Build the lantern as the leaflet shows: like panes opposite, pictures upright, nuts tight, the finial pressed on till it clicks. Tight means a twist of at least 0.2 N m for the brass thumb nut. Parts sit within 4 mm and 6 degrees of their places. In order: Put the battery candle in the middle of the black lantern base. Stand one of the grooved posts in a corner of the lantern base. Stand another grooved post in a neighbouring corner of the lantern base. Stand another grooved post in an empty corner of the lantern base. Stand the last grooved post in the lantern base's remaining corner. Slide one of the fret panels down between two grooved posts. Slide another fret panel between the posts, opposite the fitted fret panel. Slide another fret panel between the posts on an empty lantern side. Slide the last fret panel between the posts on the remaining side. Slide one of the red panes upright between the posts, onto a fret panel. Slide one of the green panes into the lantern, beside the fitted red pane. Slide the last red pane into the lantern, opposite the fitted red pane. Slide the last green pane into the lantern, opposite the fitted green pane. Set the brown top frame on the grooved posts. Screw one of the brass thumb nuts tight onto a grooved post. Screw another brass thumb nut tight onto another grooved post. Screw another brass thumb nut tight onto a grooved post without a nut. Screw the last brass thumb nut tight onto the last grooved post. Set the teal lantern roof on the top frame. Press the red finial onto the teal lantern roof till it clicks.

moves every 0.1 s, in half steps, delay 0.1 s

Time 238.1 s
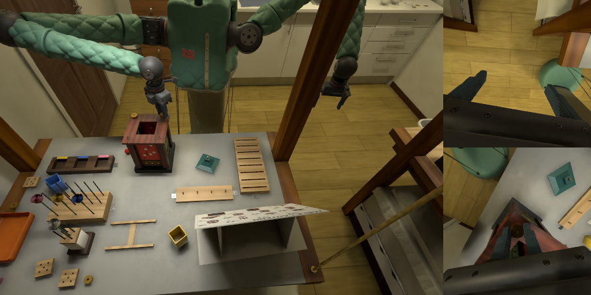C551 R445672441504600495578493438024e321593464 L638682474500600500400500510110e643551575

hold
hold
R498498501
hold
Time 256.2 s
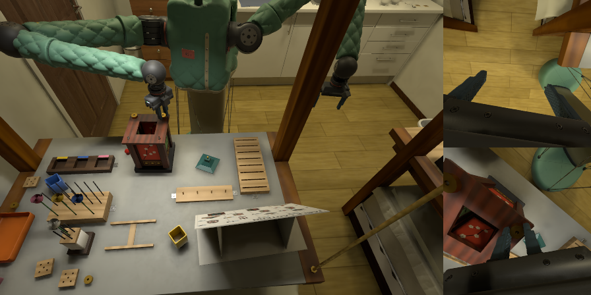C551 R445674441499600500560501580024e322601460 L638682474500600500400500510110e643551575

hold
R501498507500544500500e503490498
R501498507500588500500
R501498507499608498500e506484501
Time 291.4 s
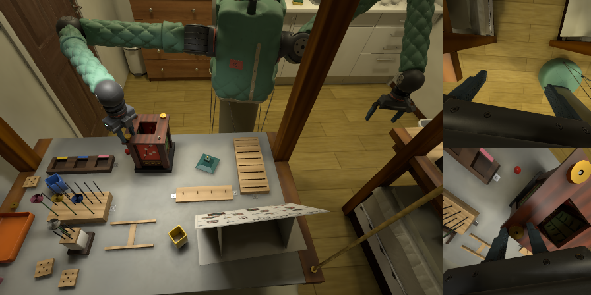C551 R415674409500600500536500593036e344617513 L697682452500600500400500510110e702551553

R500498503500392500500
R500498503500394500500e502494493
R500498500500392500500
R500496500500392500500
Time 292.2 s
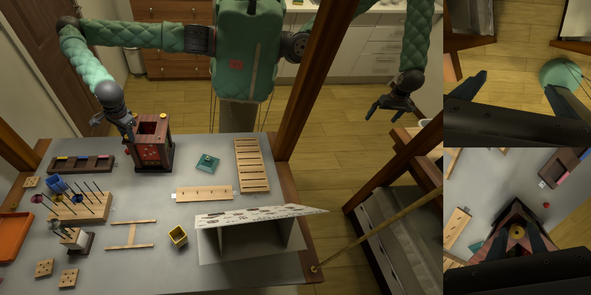C551 R415674409500600501407499537036e344617512 L697682452500600500400500510110e702551553

R500498503500392500500
R500498503500392500500e500498497
R500498503500392500500
R501496502499394498500
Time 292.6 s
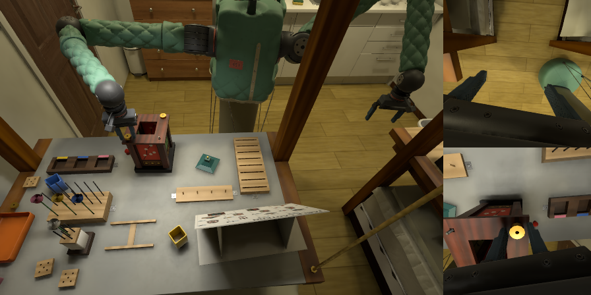C551 R415674409499600501408499460036e344617512 L697682452500600500400500509110e702551553

R501498502500394500500e499496498
R500498503500392500500
R500496503500390500500
R500498503500392500500
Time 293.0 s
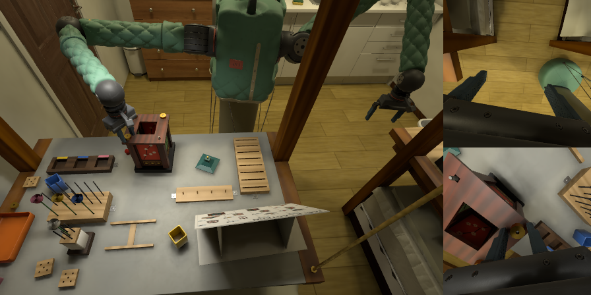C551 R415674409499600500464500407036e344618513 L697682452500600500400500510110e703551553

R501498502500392500500e502494493
R501498502500392500500
R500496500500394500500
R500498503500394500500
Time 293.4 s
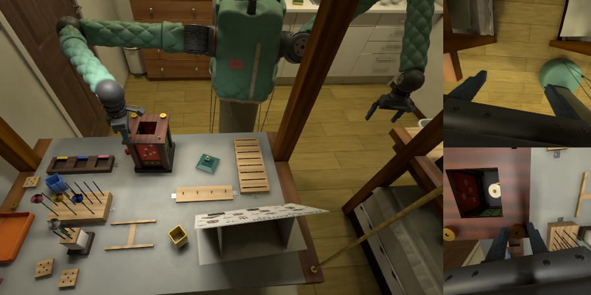C551 R415674409500600499541500409036e344618513 L697682452500600500400500510110e702551553

R500498503500394500500e502498493
R500498503500390500500
R501496502500392500500
R501498502500392500500e502492493
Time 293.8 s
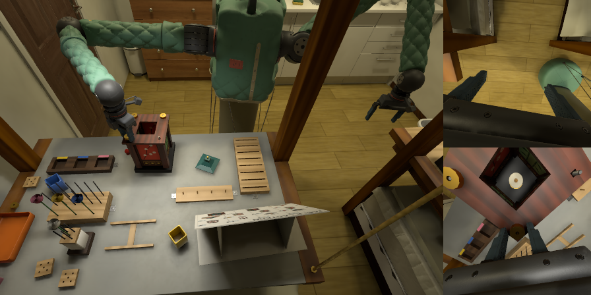C551 R415674409500600499593500464036e343619513 L697682452500600500400500510110e703551553

R501498502500402500500
R500496503500434500500
hold
hold
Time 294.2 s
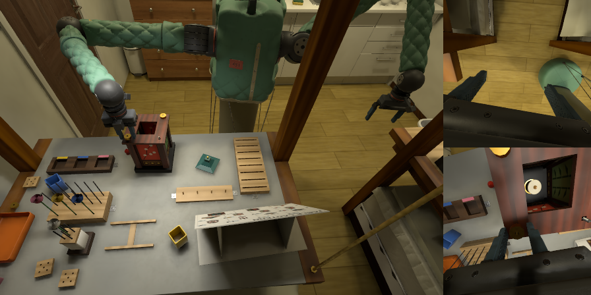C551 R415674409500600500599500511036e343618513 L697682452500600500400500510110e702551553

hold
R501498502500500500474
hold
hold
hold
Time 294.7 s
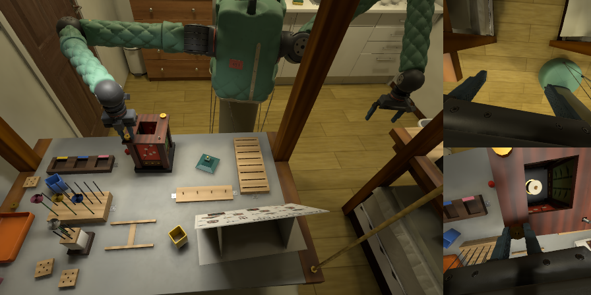C551 R415674409500600500599500511024e344618513 L696682452500600500400500510110e702551553

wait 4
R501498502500544500500
R501498502500588500500
R501498502500608500500
R501498502500608500500e501496494
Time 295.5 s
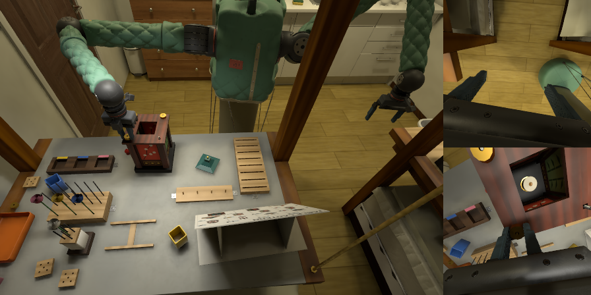C551 R415674409500600500596500471024e343618513 L696682453500600500400500510110e702551553

R500498503500608500500
R500498503500610500500
R500498503500606500500e502494493
R500498503500608500500
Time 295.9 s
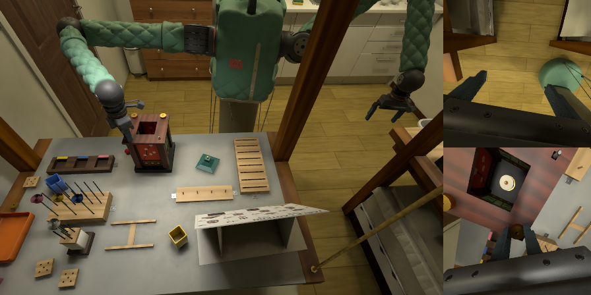C551 R415674409500600500547500412024e344618513 L697682452500600500400500509110e703551553

R500498503500608500500
R500498503500606500500e502494493
R500498503500608500500
R500498503500610500500
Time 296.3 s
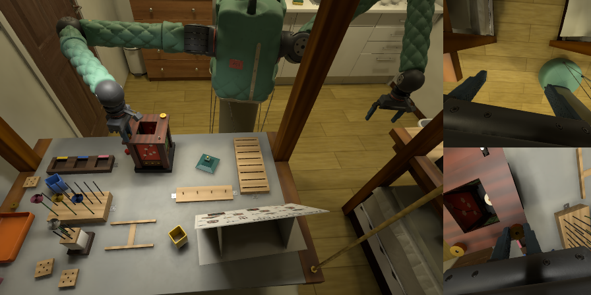C551 R415674409500600500472500404024e344617513 L697682452500600500400500509110e702551553

R500498503500610500500
R501498504500608500500e502490493
R499498506500608500500
R499498506500606500500
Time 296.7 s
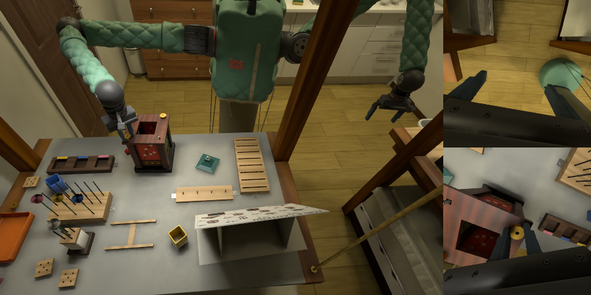C551 R415674409500600500412500452024e344617513 L696682452500600500400500510110e702551553

R501498504500608500500
R501498504500608500500e501496494
R501498504500608500500
R501498504500608500500
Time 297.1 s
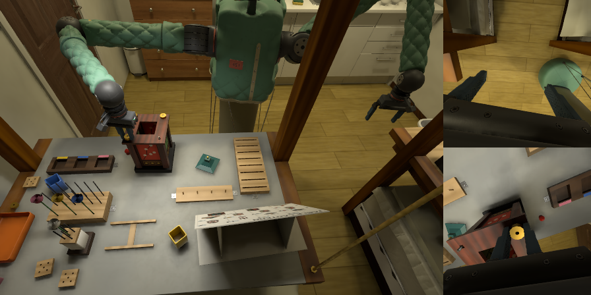C551 R415674409500600500404500528024e344617513 L696682452500600500400500509110e702551553

R501498504500610500500e502494493
R501498504500608500500
R501498504500606500500
R501498504500608500500
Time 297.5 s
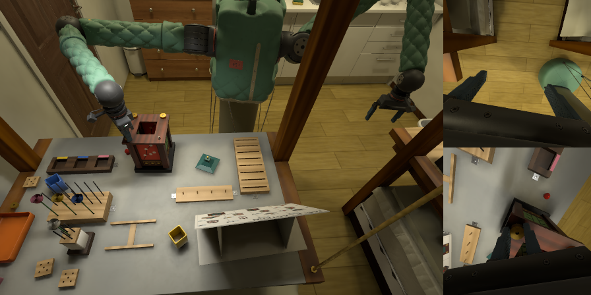C551 R415674409500600500453500588024e344617513 L696682452500600500400500510110e702551553

R502498503500608500500e501496494
R502498503500606500500
R502498503500608500500e500490497
R502498503500600500500
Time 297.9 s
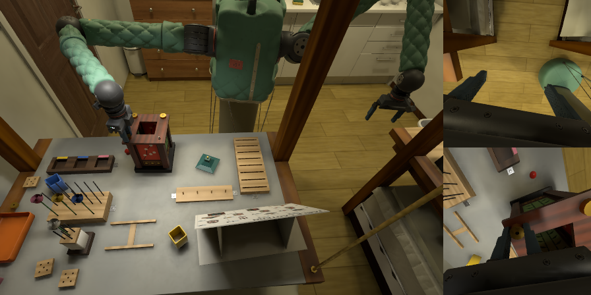C551 R415674409500600500529500596024e344617513 L696682452500600500400500510110e702551553

R502498503500564500500
R502498503500524500500
hold
hold
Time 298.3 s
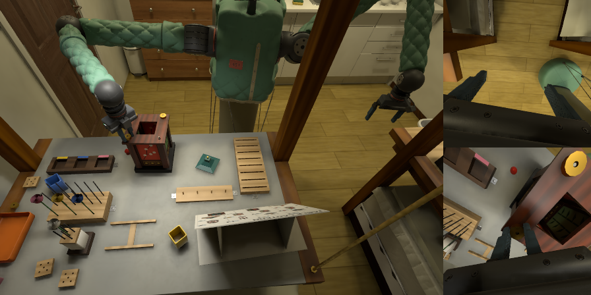C551 R415674409500600500563500577024e344617513 L696682452500600500400500510110e702551553

R502498503500498500512
hold
hold
hold
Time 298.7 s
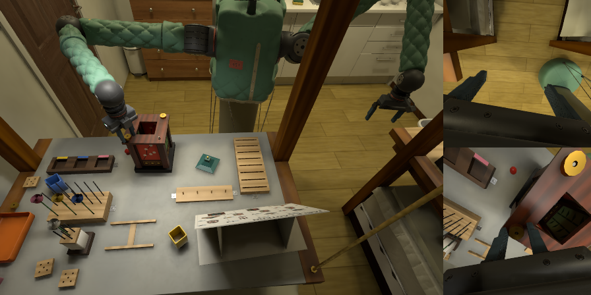C551 R415674409500600500563500578036e344617513 L697682453500600500400500509110e702551553

hold
hold
R498496501500458500500
R500496503500414500500
R500498503500392500500e501498494
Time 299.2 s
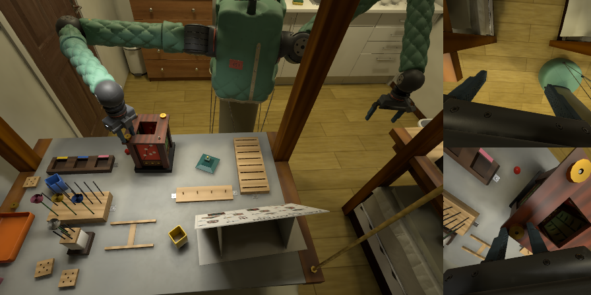C551 R415674409500600500538500593036e344617513 L697682452500600500400500510110e702551553

R501498502500390500500
R501496502500392500500
R500498503500392500500e500496497
R500498503500392500500
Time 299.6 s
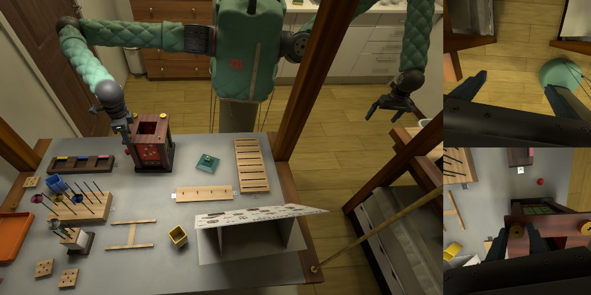C551 R415675409500600501460499592036e344617513 L697682452500600500400500510110e703551553

R501496502500394500500
R501498502500394500500
R498498501500394500500e500494497
R500498503500392500500
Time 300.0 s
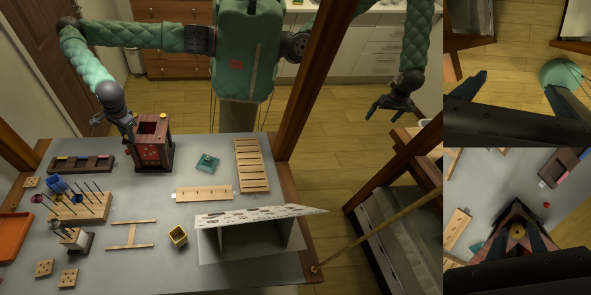C551 R415675409499600501407499537036e344617512 L696682452500600500400500510110e702551553

R500496503500392500500
R500498503500392500500
R500498503500390500500e500496497
R501498502502392499500
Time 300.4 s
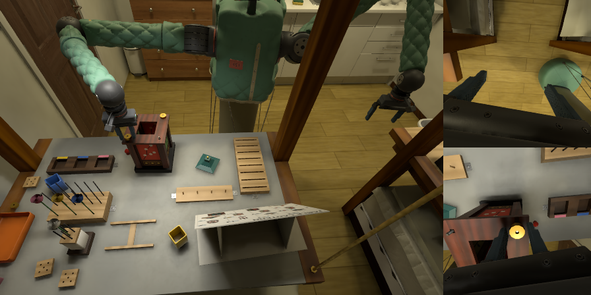C551 R415674409499600500408499460036e344617513 L697682452500600500400500510110e702551553

R501496502500394500500
R501498502500394500500
R500498503500392500500e500500497
R498498501500392500500
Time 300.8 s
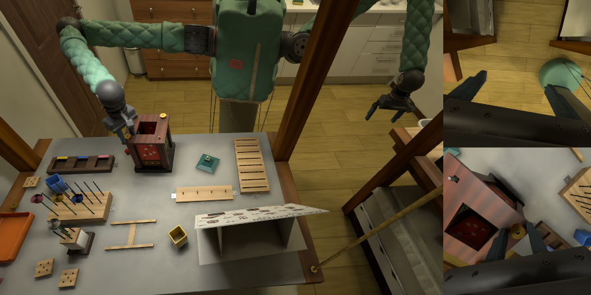C551 R415674409499600500463500407036e344618513 L697682452500600500400500510110e702551553

R500496503500392500500
R501498502500392500500e502496493
R501498502500394500500
R501496502500394500500
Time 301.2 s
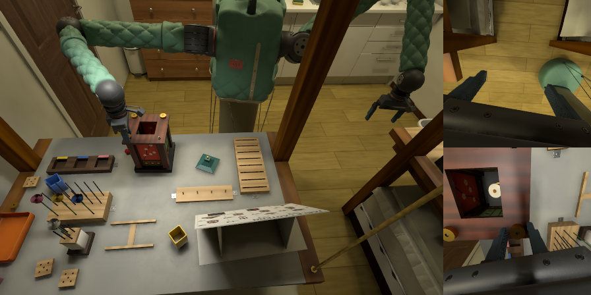C551 R415674409499600499540500408036e344618513 L697682452500600500400500510110e702551553

R500498503502394499500e500494497
R500498503500392500500
R500496503500390500500
R500498503500390500500
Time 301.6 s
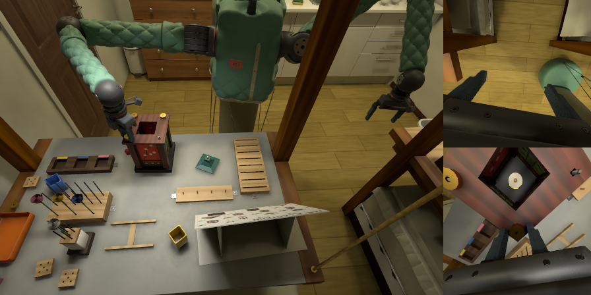C551 R415674409500600499593500463036e343618513 L697682452500600500400500510110e702551553

R501498502500400500500
R501498502500436500500
R501498502500476500500
hold
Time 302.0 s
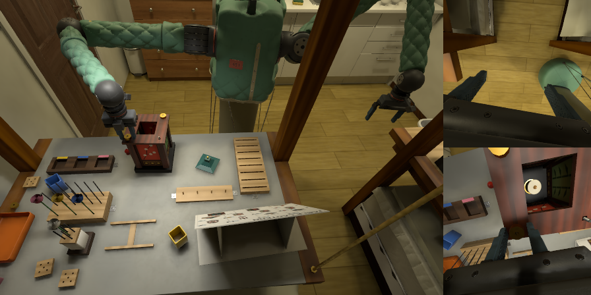C551 R415674409500600500599500510036e343619513 L697682452500600500400500510110e702551553

hold
R500496503500500500474
hold
hold
R501498502
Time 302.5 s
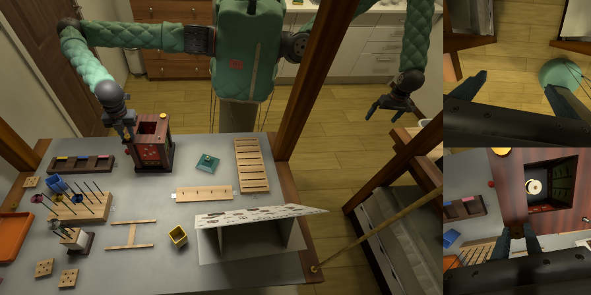C551 R415674409500600500599500510024e343619513 L696682452500600500400500510110e702551553

hold
hold
R501498502500544500500e502490493
R501498502500588500500
R501498502500608500500
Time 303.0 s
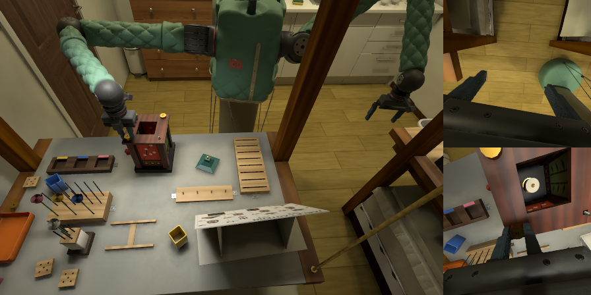C551 R415674409500600500598500480024e344618513 L696682452500600500400500510110e702551553

R501498502500606500500e501496494
R500498503500608500500
R500498503500608500500
R500498503500608500500e502494493
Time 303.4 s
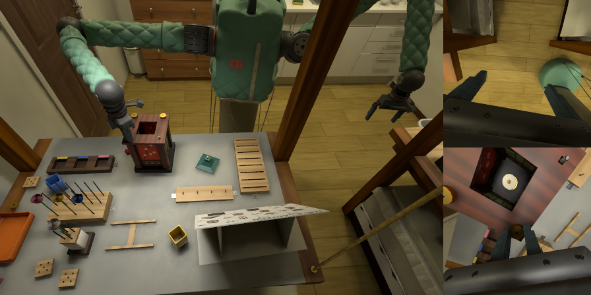C551 R415674409500600500555500417024e343618513 L697682452500600500400500509110e703551553

R500498503500608500500
R500498503500608500500
R500498503500610500500
R500498503500606500500e502492493
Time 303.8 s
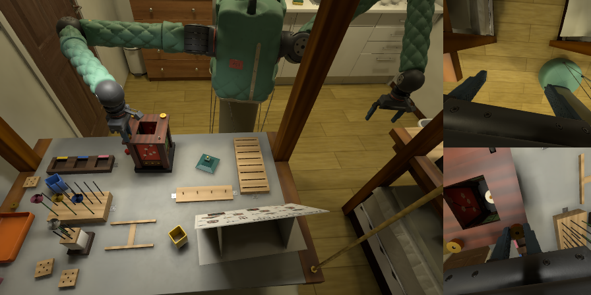C551 R415674409500600500481500402024e344618513 L697682452500600500400500509110e703551553

R500498503500608500500
R500498503500608500500
R501498504500608500500
R501498504500610500500e501496494
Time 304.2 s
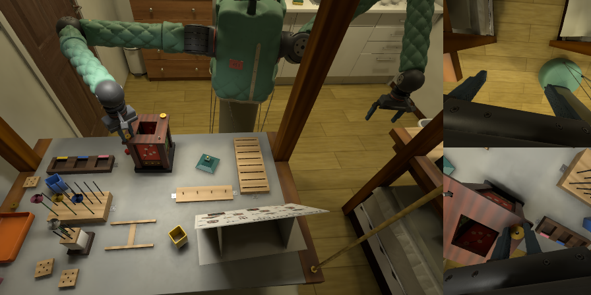C551 R415674409500600500417500445024e344618513 L697682452500600500400500509110e702551553

R501498504500608500500
R501498504500608500500
R501498504500606500500e500494497
R501498504500606500500
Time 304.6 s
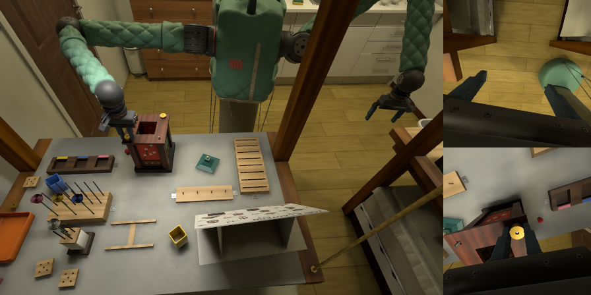C551 R415674409500600500402500520024e344617513 L696682452500600500400500510110e702551553

R501498504500606500500
R501498504500608500500e502494493
R501498504500608500500
R501498504500608500500
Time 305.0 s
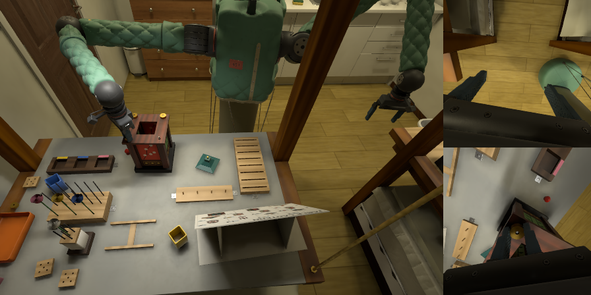C551 R415674409500600500445500584024e344617513 L696682452500600500400500510110e702551553

R501498504500606500500
R502498503500606500500e502492493
R502498503500608500500
R502498503500610500500
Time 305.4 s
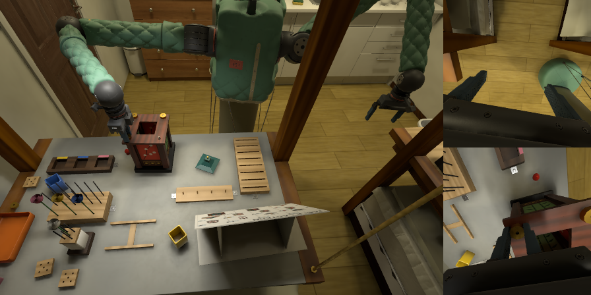C551 R415674409500600500519500598024e344617513 L696682452500600500400500510110e702551553

R502498503500602500500
R502498503500564500500
R502498503500522500500
R502498503500504500500
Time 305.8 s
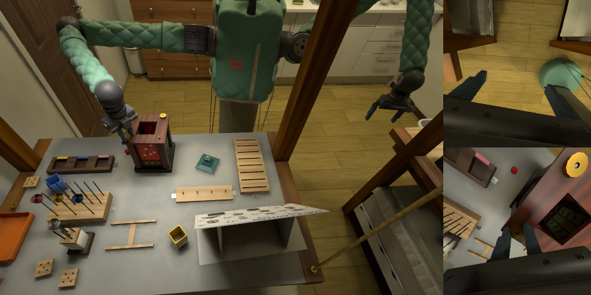C551 R415675409500600500563500578024e344617513 L696682452500600500400500510110e702551553

hold
hold
R502498503500498500512
hold
hold
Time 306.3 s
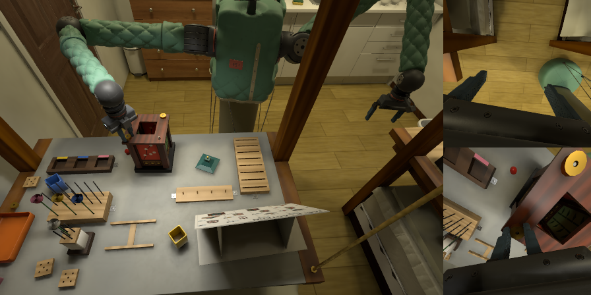C551 R415675409500600500563500578036e344617513 L696682452500600500400500510110e702551553

hold
hold
hold
R498498501500456500500e502490493
R500498503500414500500
